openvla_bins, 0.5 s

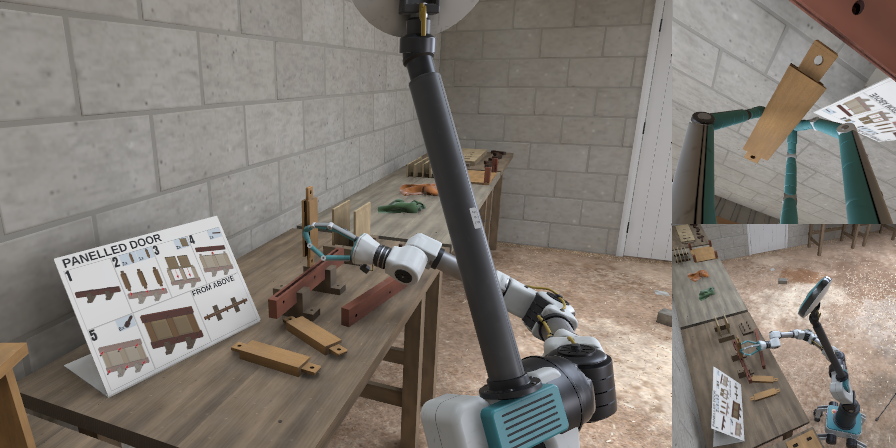R -74 15 1388, -89 -32 32, -40 27 -87, 35, tips 0 -36 198, 4 17 195, -3 17 195. Base. Camera 1439, 0 -96 -28

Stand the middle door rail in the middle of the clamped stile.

128 138 131 128 130 128 29 128 128 128 128 128 128 128 129 129 128 128 128
